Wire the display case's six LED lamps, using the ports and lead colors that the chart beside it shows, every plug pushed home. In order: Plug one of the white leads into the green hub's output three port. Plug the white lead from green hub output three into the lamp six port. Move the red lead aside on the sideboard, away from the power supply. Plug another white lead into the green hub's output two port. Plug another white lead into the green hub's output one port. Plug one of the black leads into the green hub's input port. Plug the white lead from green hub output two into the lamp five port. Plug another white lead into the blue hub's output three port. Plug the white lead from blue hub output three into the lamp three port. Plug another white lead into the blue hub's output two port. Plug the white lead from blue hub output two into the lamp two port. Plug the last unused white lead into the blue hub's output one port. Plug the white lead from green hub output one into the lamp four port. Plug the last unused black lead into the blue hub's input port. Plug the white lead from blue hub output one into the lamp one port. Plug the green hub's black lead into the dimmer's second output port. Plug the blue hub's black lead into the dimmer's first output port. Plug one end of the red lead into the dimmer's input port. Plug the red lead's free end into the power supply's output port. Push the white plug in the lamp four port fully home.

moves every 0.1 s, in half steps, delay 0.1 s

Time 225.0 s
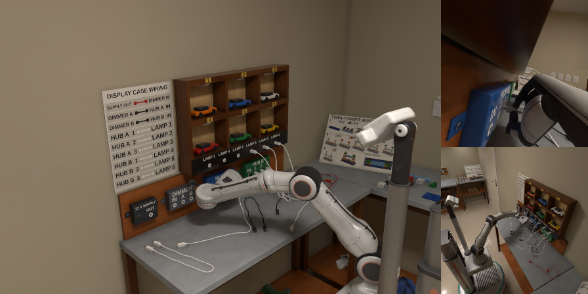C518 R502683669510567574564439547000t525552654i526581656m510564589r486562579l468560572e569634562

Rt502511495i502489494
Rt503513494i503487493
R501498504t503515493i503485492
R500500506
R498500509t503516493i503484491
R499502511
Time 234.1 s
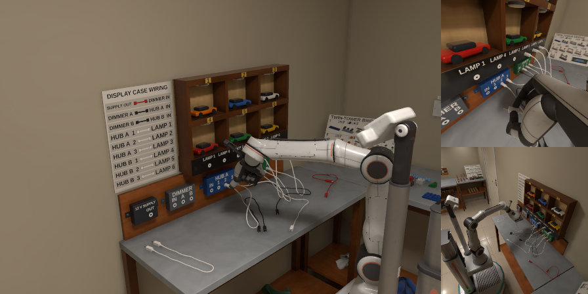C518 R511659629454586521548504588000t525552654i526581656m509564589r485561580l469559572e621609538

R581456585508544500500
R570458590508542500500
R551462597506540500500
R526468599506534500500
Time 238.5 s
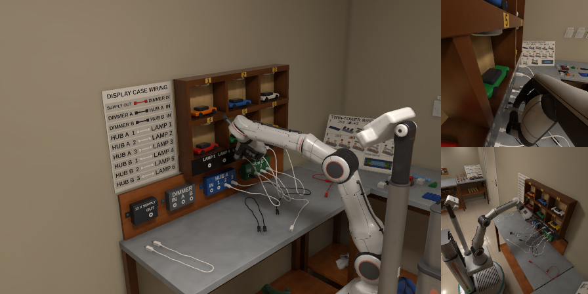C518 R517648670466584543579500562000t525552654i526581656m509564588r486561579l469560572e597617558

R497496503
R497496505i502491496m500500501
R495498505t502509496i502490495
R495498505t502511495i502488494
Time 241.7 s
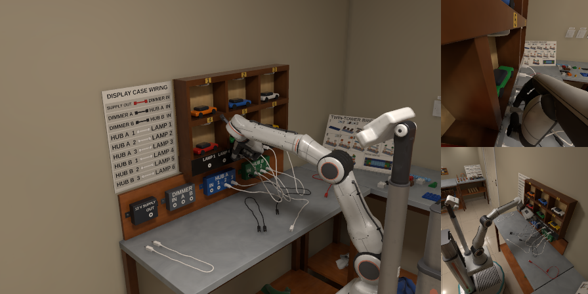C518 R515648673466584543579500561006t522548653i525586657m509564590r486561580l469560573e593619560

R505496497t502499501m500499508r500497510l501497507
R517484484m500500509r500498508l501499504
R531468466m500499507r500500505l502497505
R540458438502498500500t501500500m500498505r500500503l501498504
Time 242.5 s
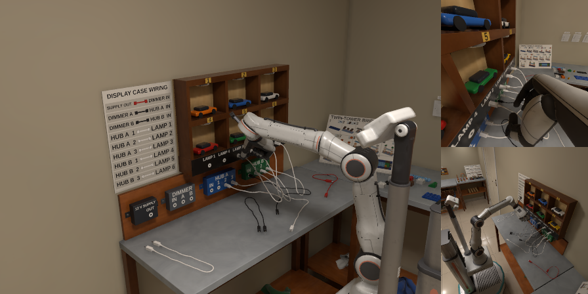C518 R526641649464583543574498567006t524547654i525587657m509561605r486558593l469555584e614610543

R517562401495486495500
R511580411493486496500
R507584420493486498500
R505588427493484498500
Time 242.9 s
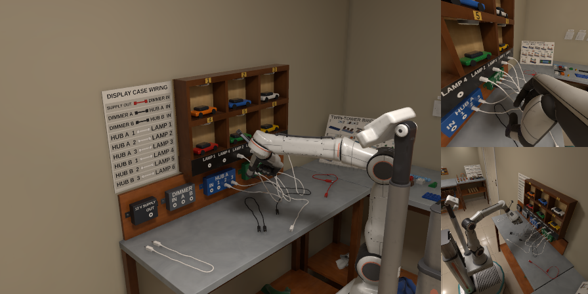C518 R528657629462584538567497574006t524547654i525587657m509561606r486557594l469555584e628609535

R504582435493486498500
R503572446493488498500
R502558456493490498500
R502542468494492500500
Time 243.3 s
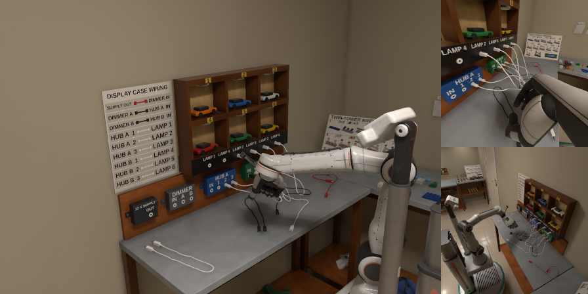C518 R529673616460586532560499580006t524547654i525587657m509561606r486557594l469555584e635610533

R502530477496494501500
R503516489
R501504498498498499500
hold
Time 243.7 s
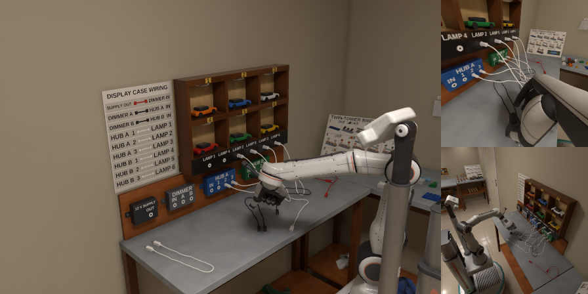C518 R529678613459586529558500582006t524547654i525587657m509561606r486557594l469555584e636610532

hold
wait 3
R500500502
hold
hold
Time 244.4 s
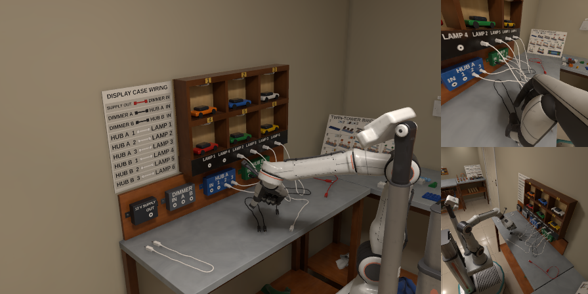C518 R529678613459587528558500582006t524547654i525587657m509561606r486557594l469555584e636610532

hold
B500503500
B500512500
B500525500
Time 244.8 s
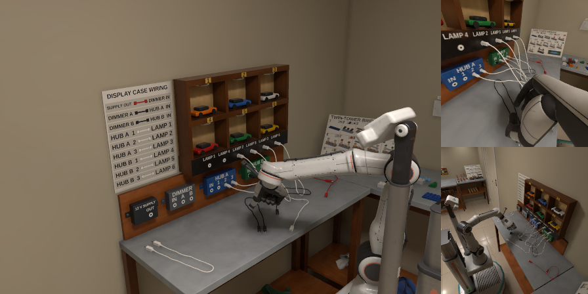C518 R528678612459587528557501582006t524547654i525587657m509561606r486557594l469555584e635610531

B501538500
B501549500
B501556499
B500560499
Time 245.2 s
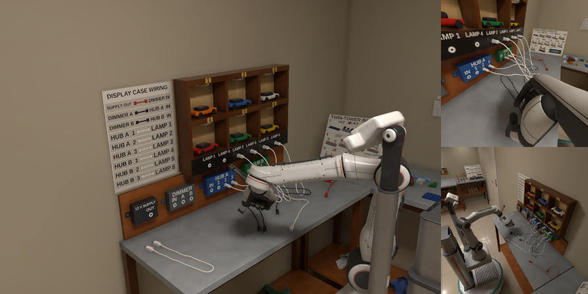C518 R512678599459587528557500582006t524547654i525587657m509561606r486557594l469555584e620610518

B500562500
B501560500
B501555500
B500547500
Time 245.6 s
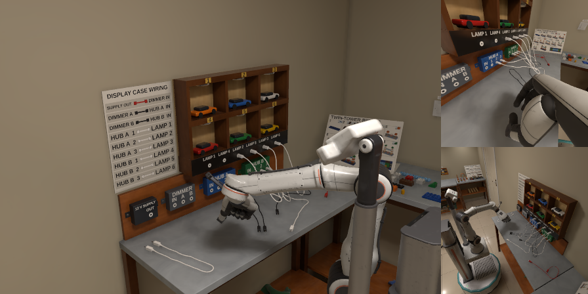C518 R492678582459587529558500582006t524547654i525587657m509561606r486557594l469555584e600610501

B500536500
B500525500
B500512500
hold
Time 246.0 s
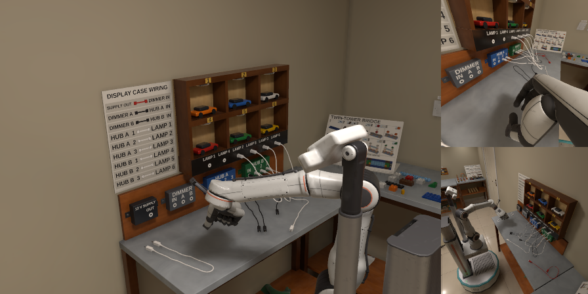C518 R484678574460587529558500582006t524547654i525587657m509561606r486557594l469555584e591610493

hold
hold
hold
R480508501
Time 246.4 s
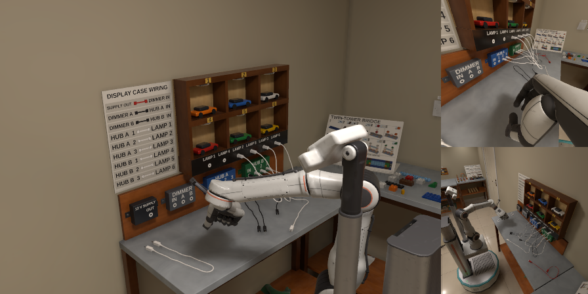C518 R484678574459587529558500582006t524547654i525587657m509561606r486557594l469555584e591610493

R453516503500500498500
R429526505
R413530505
R402536504498500500500
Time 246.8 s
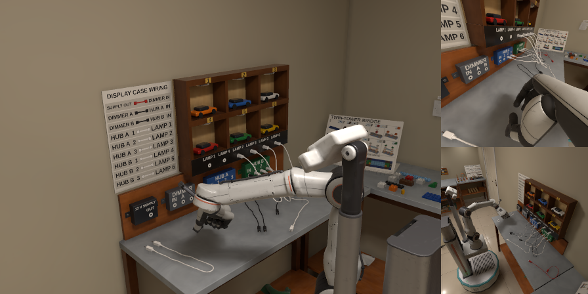C518 R470683575461587528558500581006t524547654i525587657m509561606r486557594l469555584e576609498

R398538503
R402536504
R408534504503498503500
R424528502
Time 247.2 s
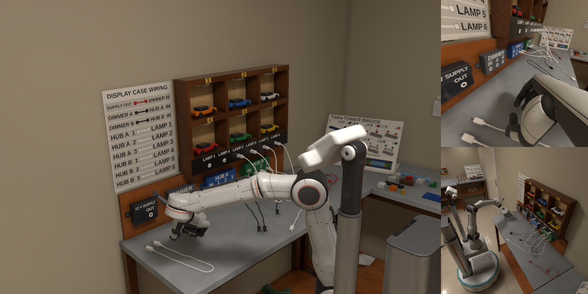C518 R448691576461588528558499581006t524547654i525587657m509561606r486557594l469555584e554613504

R438522501
R455514501501498504500
R469510501
R486502501501498504500
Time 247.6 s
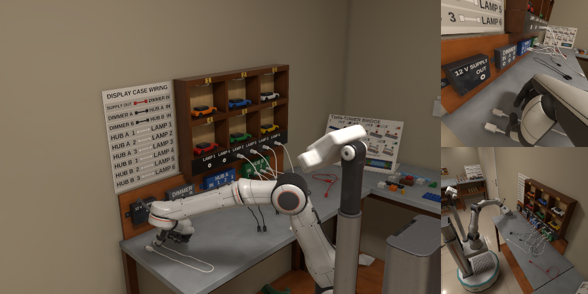C518 R437696576460587529558499582006t524547654i525587657m509561606r486557594l469555584e544617506

hold
hold
R504498499500500502500
hold
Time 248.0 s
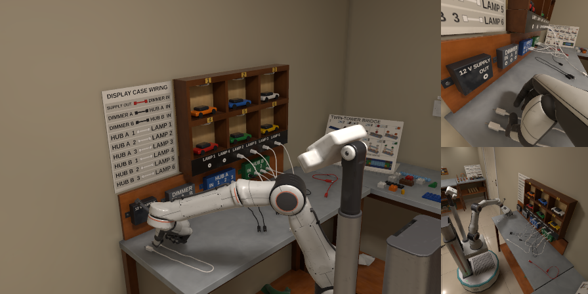C518 R436696576459587529558500582006t524547654i525587657m509561606r486557594l469555584e544617506

hold
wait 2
R504496501
hold
hold
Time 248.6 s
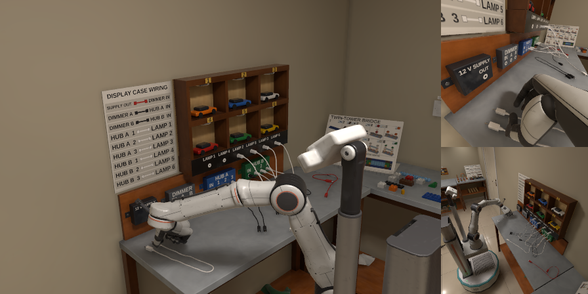C518 R436696576459587529558500582006t524547654i525587657m509561606r486557594l469555584e545617506

hold
R493500520t500497500i500502500
R486502543500498500500t500491500i499508499
R482504552t499486500i498513499
R483504548500498500500t496484508i497516508
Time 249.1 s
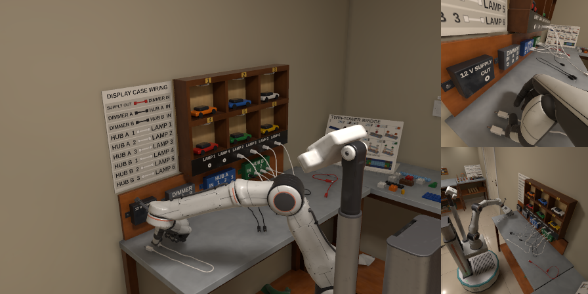C518 R434696582459587528557500582014t524542654i524592656m509561606r486557594l469555584e541619508

R491510529t495485516i497517519
R499516511500498502500t498489517
R502514500t500491511
R504508499t499493505
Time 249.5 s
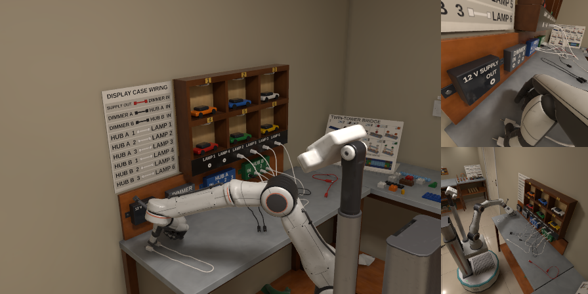C518 R431699587459587528556500583042t520524671i521612674m509561606r486557594l469555584e539620510

Rt500499501
Rt497498500
Rt498496499
Rt496500497
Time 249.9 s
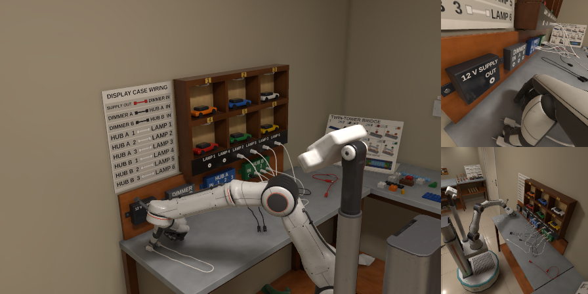C518 R431699587458587528556500583043t522523673i521611675m509561606r486557594l469555584e539620510

Rt498501497
Rt496502498
R505502503t501501500
R505502505t502499502
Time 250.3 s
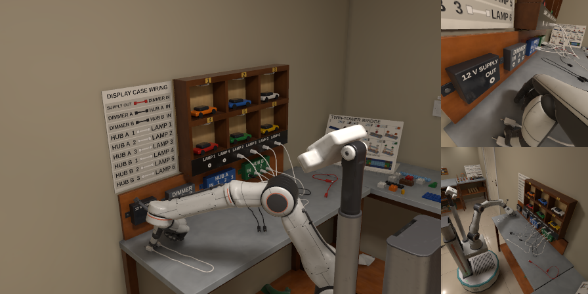C518 R431700587459587528556500583042t518523670i521611675m509561606r486557594l469555584e539620510

R508502508t500500502
R509502510t501501501
R511502512t499504500
R514504515t500506499
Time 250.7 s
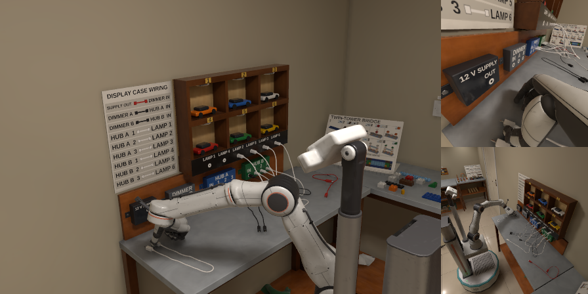C518 R432699589458587528556500583042t521523673i521610675m509561606r486557594l469555584e540620510

R514502515t499506498
R515502517t498506498
R514502515t501502499
R511502510t502495502i500504500
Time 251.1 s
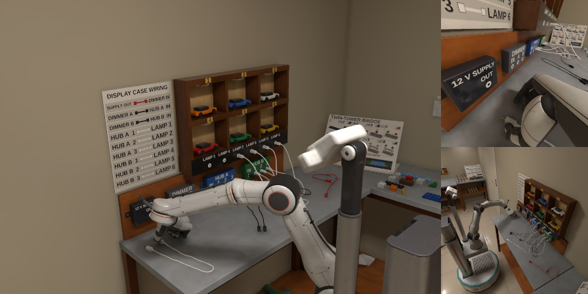C518 R435700592459587528556500583034t519530671i522609675m509561606r486557594l469555584e541620511

Rt502493503
Ri500505500
Rt499496501i499504500
R502500500t499497500i499498495
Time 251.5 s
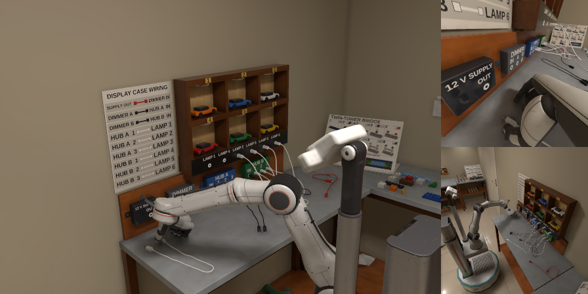C518 R436700593458587528556500583041t522525673i522613675m509561606r486557594l469555584e541619511

R502486500t500501495i501490485
R501474498500502500500t501507486i503486483
R504476484500510500500t502510483i503488488
R509490469500516500500t502509487i502490495
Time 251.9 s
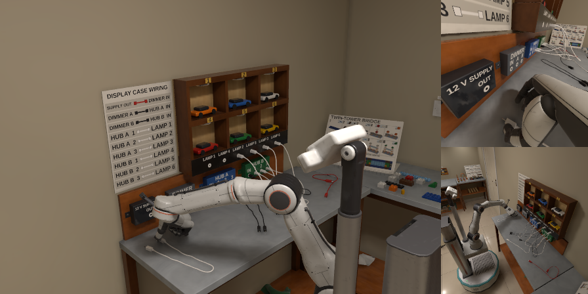C518 R436696592459587528557500582030t523530664i523601659m509561606r486557594l469555584e541619511

R509498463502520500500t501508494i501491499
R509498463500520500500t500507498i500495500
R510500465500520500500i500495500
R510500467500518500500t500504500i500495500
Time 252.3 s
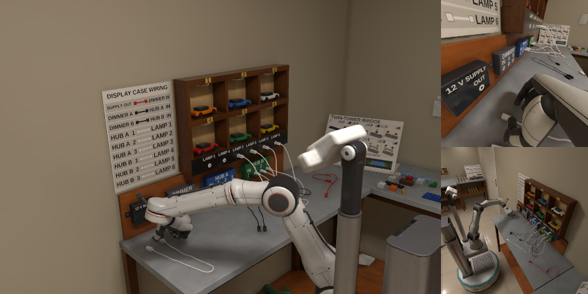C518 R437696585463586534568500573016t524540655i525591657m509561606r486557594l469555584e538620508

R507500480500512500500
R504498493
Rt500503500i500499500
hold
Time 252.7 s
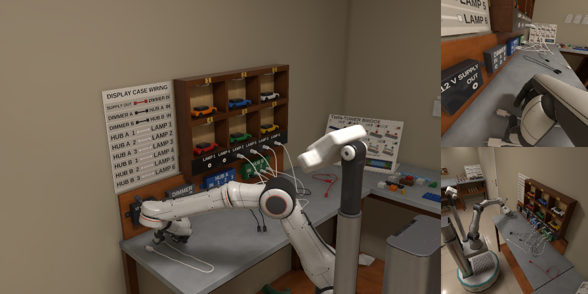C518 R438696581466586537573500568011t524542655i525587657m509561606r486557594l469555584e537621508

Rt500503500
R500500502t501502499i501496499m500500499r500500499
R492506510500498500500t500501500i500499500m499500500r500501500
R484514518500494500500t501503499i501497499m500500499r500500499
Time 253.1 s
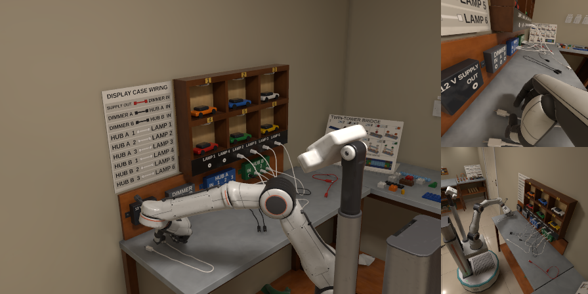C518 R438696582466586537573500568006t524546654i525585656m509561605r486557594l469555584e536622508

R481520523500494500500t500501500i499502500m500501500r500500501
R481520523500494500500
R487518515
R494518510
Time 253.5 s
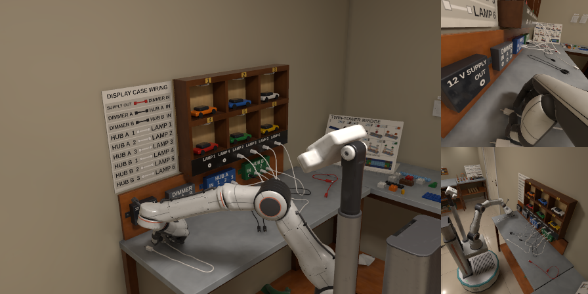C518 R433701586465587535570500571006t524547654i525587656m509562605r486557594l469555584e532624511

R499512504
R502508501
R502502500
hold
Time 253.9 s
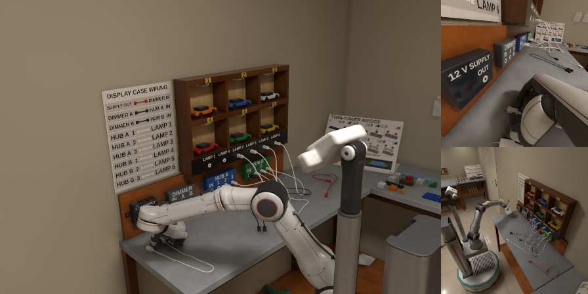C518 R433704587465587535570500571006t524547654i525587656m509562605r486557594l469555584e532625511

hold
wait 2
R502500500
R502504500
R504504499
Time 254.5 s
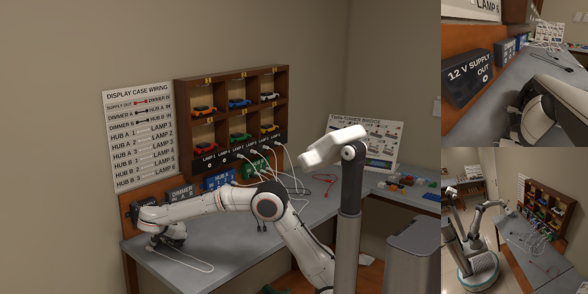C518 R433704587465587535570500571006t524547654i525587656m509562605r486557594l469555584e531625511

R502498500
Rt500500501
hold
hold
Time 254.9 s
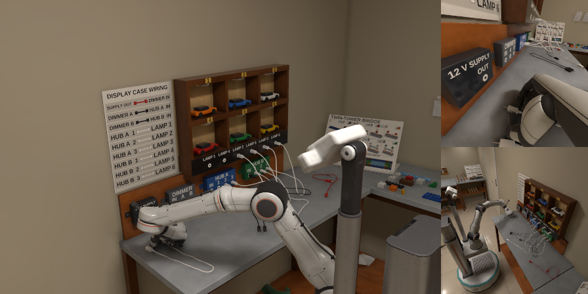C518 R432704587465587535570500571006t525547655i525587656m509562605r486557594l469555584e531625511

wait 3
R504498501t500504500i501495500
hold
Rt500504500
Rt499503500i500495500
Rt500500499i500499499r500500499
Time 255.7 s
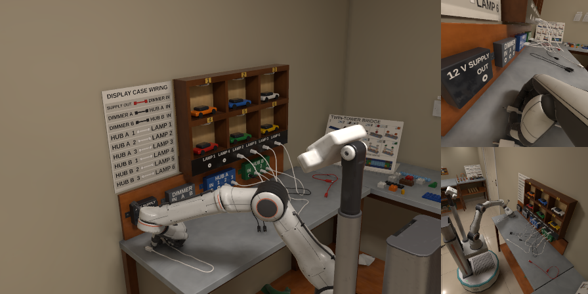C518 R433704587465587535570500571001t525551655i526583657m509562605r486557594l469555584e532625511

R502500500t500502498i500497498m500500497r500500497l501501498
Rt501504497i501495497m500499495r500500496l501501496
Rt500502499i500497499r500500496
Rm500500495r500500496l501501496
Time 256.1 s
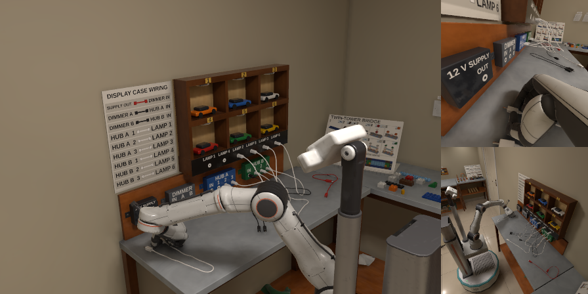C518 R433705587465587535570500571000t525551654i526581656m509562601r486557591l470556581e531625511

Ri500499500m500500495r500500496l501501497
R502500500r500500496l500501497
Rm500501497r500501497l500501498
hold
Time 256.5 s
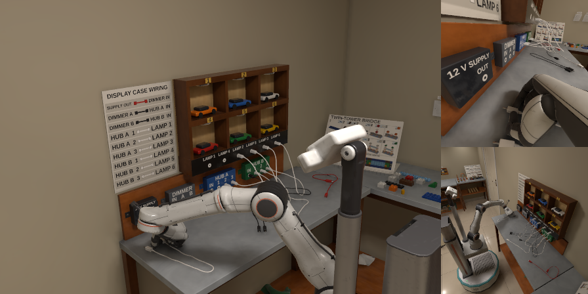C518 R433705587465587535570500571000t525551654i526582656m509562595r486558586l470557577e531625511

Ri501497499r499502498
Rt500503499m500500498r499501498l500501498
Ri501496498m500500497r500501497l500501497
Rt500504499m500501496r500501497
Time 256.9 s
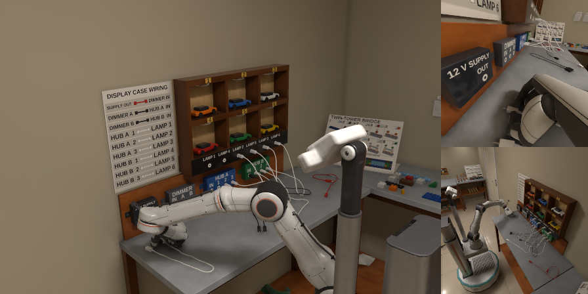C518 R433705587465587535570500571000t525551654i526581656m509563593r486559583l469558575e531625511

Ri500495498m500501497r500501497l500501498
Rt500505499m500501497r500501497
R504482501t501509496i502491495m499500500r500501499l501500500
R507456502t502515493i503486492m500500501
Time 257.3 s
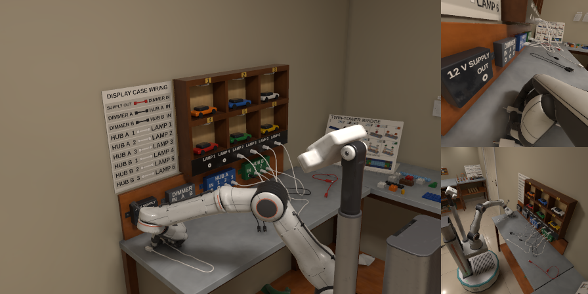C518 R433704587465587535570500571000t525552654i526581656m509564590r486560580l469559573e532625511

R529438518505502497500t502515493i503485492m500500501r499501500l501500500
R563438540510504491500t501511496i501489495m500500499r499501498l500500499
R588452556514504488500t501509497i501491496m500500498
R598464564517504485500t501511495i502489494l500500499
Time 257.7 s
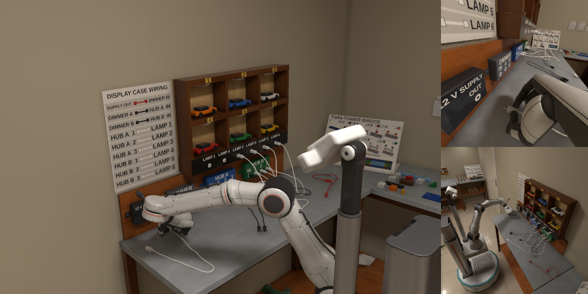C518 R445692595470586541571492570000t525552654i526581656m509564590r485561580l469559573e540620511

R603474565520506483500t502513494i503487493
R605478567520506483500t502514493i503486492
R606482571520506483500t502516492i503484491
R606484571520506483500t502516493
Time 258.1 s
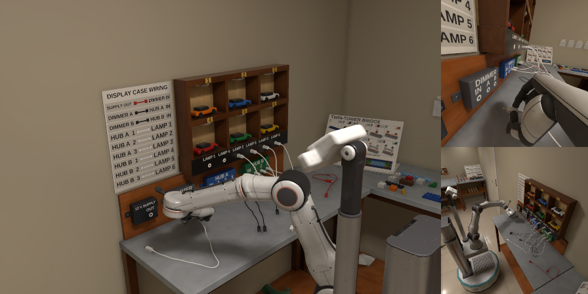C518 R467687611481582554571473565000t525552654i526581656m509564589r485561579l469559572e549616511

R604488571520506481500
R603490573520506481500
R600490578520506481500
R597492583518506479500
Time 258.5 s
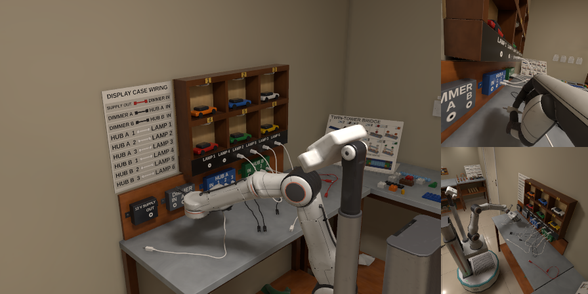C518 R490684628494576565568456558000t525552654i526581656m509564589r485561579l469559572e556614513

R585496592518504479500
R562498600516502480500
R530502596512502483500
R492502582510502489500
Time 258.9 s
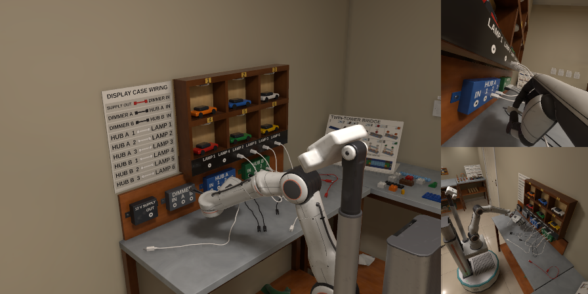C518 R503683649505570572561441553000t525552654i526581656m509564589r485561579l469559572e554617521

R470500561
R468500539
R478498520
hold
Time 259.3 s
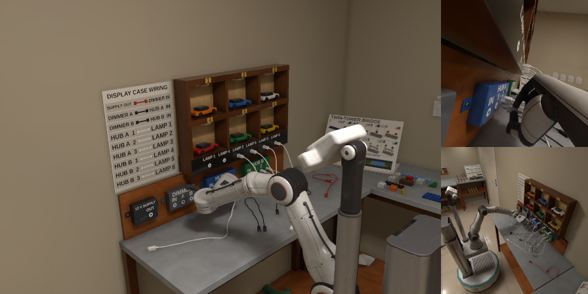C518 R498683659507568573560439551000t525552654i526581656m509564589r485561579l469559572e547622528

R498498500
Rt502512495i503488494
Rt501507497i501492496m500501499r500501499l500501499
hold
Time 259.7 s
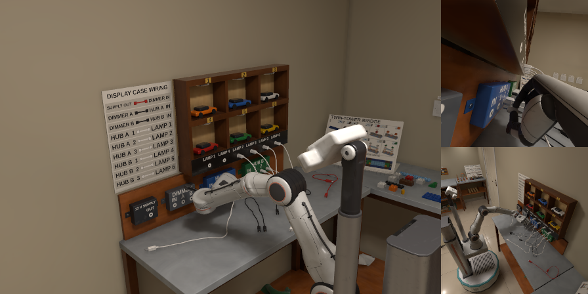C518 R497683659507567574560438551000t525552654i527581657m509564589r485561579l468560572e546622529

Ri501492496l501500500
R500500498
hold
hold
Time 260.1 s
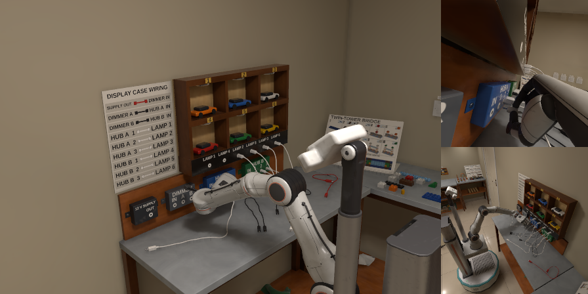C518 R497684659507567574560438551000t525552654i526581657m509565588r486561579l469560572e546622529

hold
R497498503500502500500
R493496506500504502500
R494498508
R496496507500502500500t501508497i501491496m500499501
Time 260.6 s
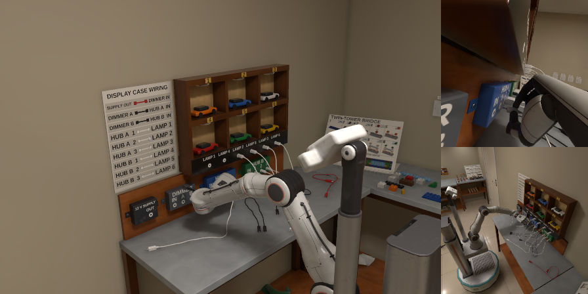C518 R496683660508567574562439549000t525552654i526581657m509565588r486561579l469560572e545623530

R497498505t501507497i501492496
R497498503
R497498505
R497498505
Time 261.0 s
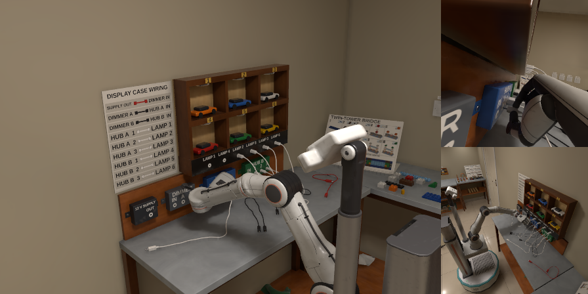C518 R495683661508567573562439549000t525552654i526581657m509564589r486561579l469560572e543624531

hold
hold
Rt501509496i502490495r500500501
Rt501511495i502489494
R500498502t502513494i503487492
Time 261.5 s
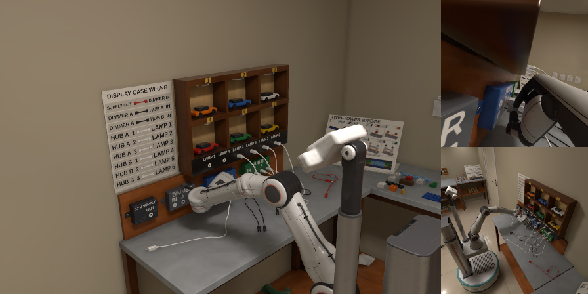C518 R494683662508567573562439549000t525552654i526581657m509564589r486561579l469560572e543625531

R499500504t502515493i503485491
R498500507t502516493i503484491
R496500507
R496500509
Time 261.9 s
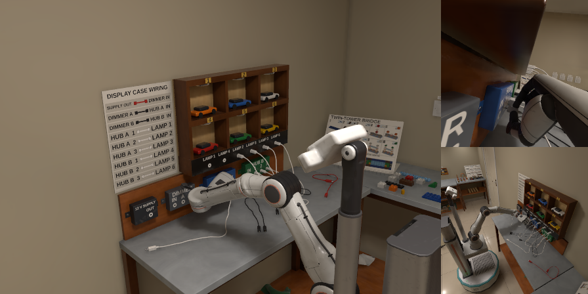C518 R494683663508567574562439549000t525552654i526581656m509564589r486561580l469560572e542625532

R496500507
R494500508
R494500508
hold
